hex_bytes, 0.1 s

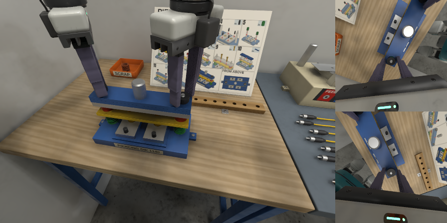R 35 207 264, 0 100 0, 70 0 71, 42. L -170 207 302, 0 100 0, 39 -1 -92, 42. Base. Head -3 45. Camera 365, 0 70 71, 100 0 0

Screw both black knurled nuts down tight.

8008008007FF801557AC2800800800801802558AC1800800800800800
